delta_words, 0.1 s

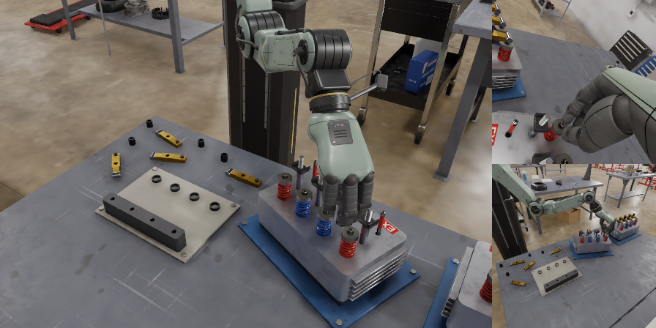R 164 509 537, 4 100 -6, 9 -7 -99, 4, tips 20 46 149, 31 67 150, 8 70 152, -13 49 80. Base. Camera 703, 0 61 79, 100 1 0

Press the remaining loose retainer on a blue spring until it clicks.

R left 22 away 32 tipaway 0t499499500i500500500m500498499r500500501 B500500500
